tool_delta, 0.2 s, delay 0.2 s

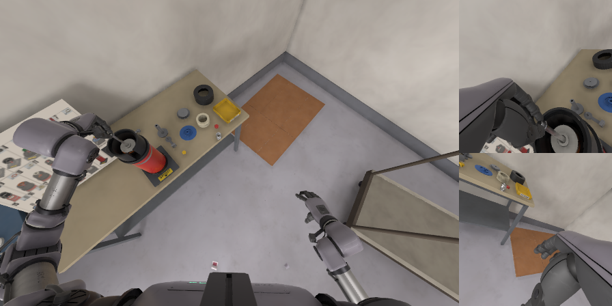R 341 751 8, 0 100 0, -13 0 99, 96, tips 15 -12 123, 26 105 124, 5 106 125, -16 106 122, -40 102 103. L -451 509 262, 0 100 3, 41 3 -91, 0, tips 15 -38 124, 21 -57 125, 5 -49 123, -12 -43 55, -28 -40 51. Base. Camera 924, 0 94 35, 100 0 0

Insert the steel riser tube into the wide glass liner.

R500500500500500500500 L500502561500499496501t502491497i499509496m500500500r500500500l500500500 B500500500
